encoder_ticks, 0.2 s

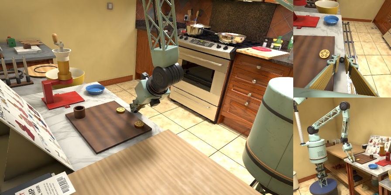R joints 144 61 133 38 -52 13, -611 -262 811, -66 12 -74, 18 98 0, 20. Torso joints 221. Base. Camera 64 -814 1299, -66 61 -44, 65 76 7
3687,2737,3566,2476,1452,2192,20,221,0,0,2048

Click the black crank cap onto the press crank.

3687,2729,3570,2478,1455,2189,9,221,0,0,2048
